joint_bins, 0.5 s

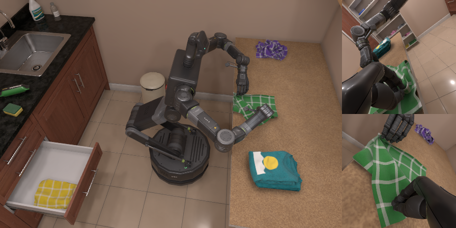R joints 93 45 -84 95 107 -62 -38, 510 -113 842, 0 0 -100, 12 99 0, 0, tips 14 45 125, 23 51 126, 4 49 126, -13 48 122, -28 50 109. L joints 75 60 -69 123 108 -47 -35, 391 89 858, 3 -31 -95, -8 95 -31, 0, tips 15 -45 122, 21 -57 125, 4 -53 123, -12 -52 122, -28 -53 109. Torso joints 182. Base. Camera 211 -1233 2130, -14 64 -76, 98 18 -3

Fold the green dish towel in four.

132 140 124 150 103 146 185 10 127 116 130 128 136 129 128 134 129 128 133 128 128 133 128 128 128 128 128 128 128 128 0 128 128 128 128 128 128 128 128 128 128 128 128 128 128 128 128 128 128 128
